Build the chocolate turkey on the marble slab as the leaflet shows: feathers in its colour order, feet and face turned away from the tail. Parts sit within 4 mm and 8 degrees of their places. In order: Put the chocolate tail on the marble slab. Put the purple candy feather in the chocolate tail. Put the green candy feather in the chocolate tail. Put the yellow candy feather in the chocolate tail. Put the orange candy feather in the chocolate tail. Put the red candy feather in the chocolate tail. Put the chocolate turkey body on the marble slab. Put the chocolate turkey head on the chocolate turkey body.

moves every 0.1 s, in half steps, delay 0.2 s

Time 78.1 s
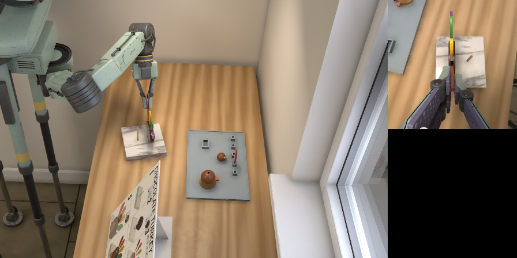C544 R477815601509589455402500479003e433758547

hold
R501502497
R501504497
hold
hold
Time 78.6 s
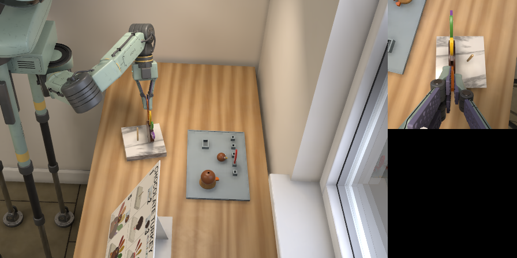C544 R477816601509589455402500479003e433759546

hold
hold
R499504498
R501506497
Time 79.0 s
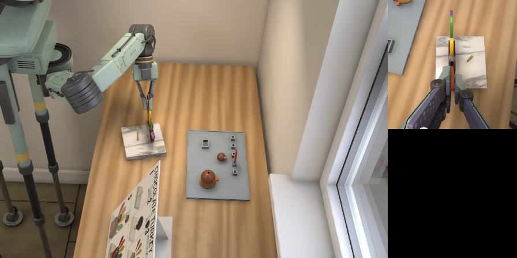C544 R477816601509589455402500479003e433759546

hold
hold
hold
hold
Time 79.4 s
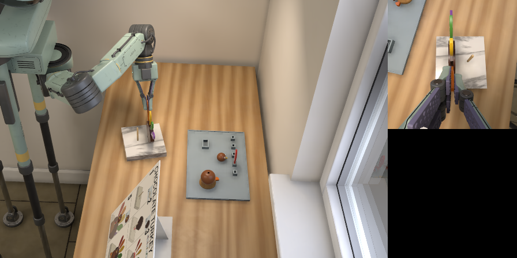C544 R477816601509589455402500479003e433759546

R500500500
R500494500
R502490495503500501500
R503490490503498503500
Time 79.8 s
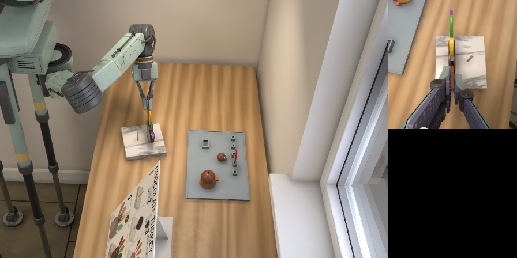C544 R477816601509589455402500479003e433759546

R504494488503498503500
R503496490503500501500
R502498495
hold
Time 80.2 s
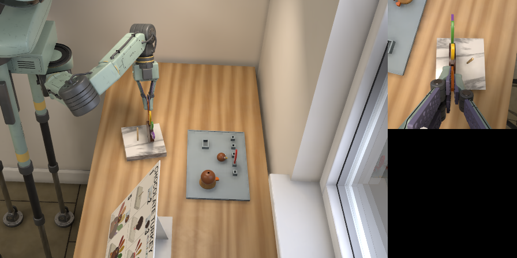C544 R477814599508590457402499478003e432760545

hold
R499504498
R500506494502500499500
R500508494
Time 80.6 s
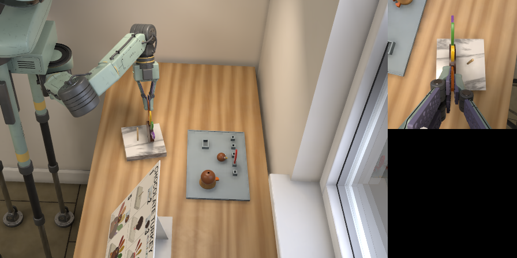C544 R478814599508590458402499479003e431760544

R500508496
hold
hold
hold
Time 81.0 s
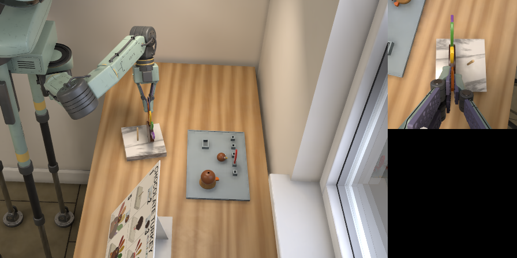C544 R478816598508591458402499479003e430762543

hold
hold
R501508497
R500514496497500499500
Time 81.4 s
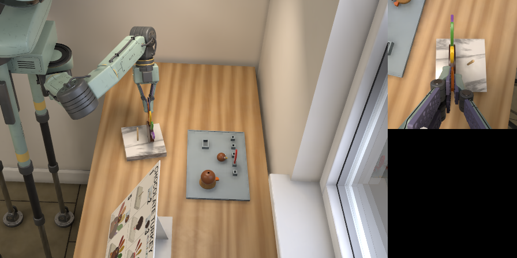C544 R478816598508591458402499479003e430762543

R502516493e497496503
R500514496496500500500e499494503
R501508497497500499500
hold
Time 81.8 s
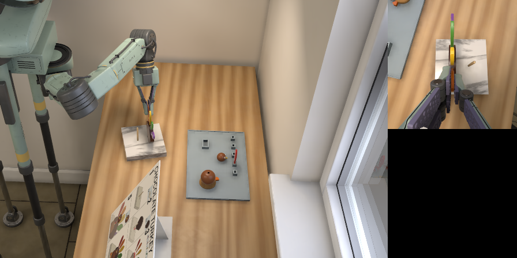C544 R478819597509590457402499479003e430762543

hold
hold
hold
hold
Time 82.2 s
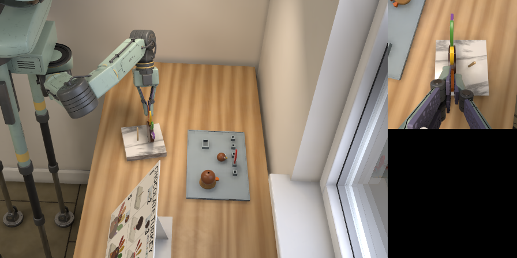C544 R478819597509589456402500479003e431761544

hold
hold
hold
hold
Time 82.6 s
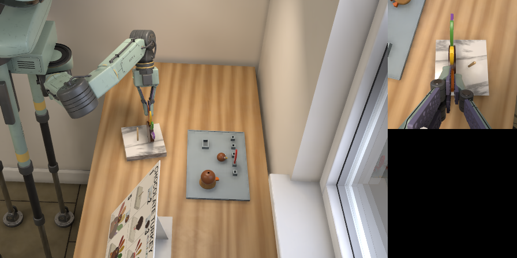C544 R478819597509589456402500479003e431761544

R501504497500500500516
hold
hold
R498498501
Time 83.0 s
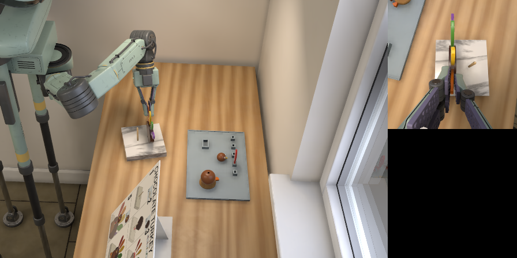C544 R478819597509589456402500479009e431762543

hold
hold
R500494500
R500482504
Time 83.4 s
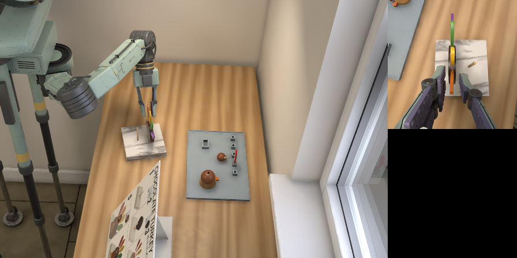C544 R478819597509589456402500479022e430762543

R504466505
R512446504503500501500
R531440497507502502500
R557452482513506501500
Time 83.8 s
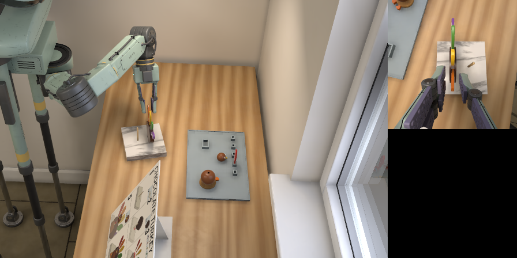C544 R478814597509589456402500479022e430760544

R582472468518508502500
R593488458518508502500
R597498456518506502500e522526496
R599504455520508501500e528526500
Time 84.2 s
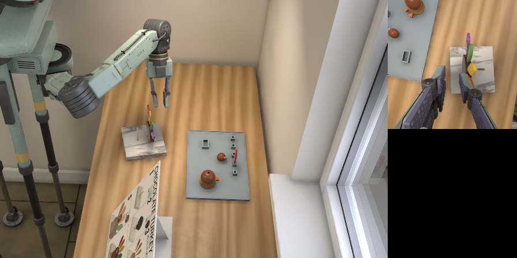C544 R491805593506594465401500483022e432761544

R598506453519508499500e534528504
R602510452519508499500e539532506
R600514453519506499500e543532511
R602516452519508499500e548530518
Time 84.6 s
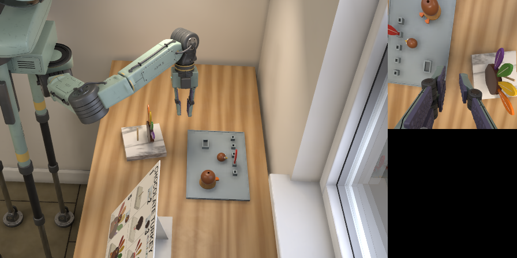C544 R509805585503597477401500488022e438767544

R600518453519508499500e552530525
R600518453519508499500e560530533
R598522454519508499500e563528540
R589526459517506500500e564524548
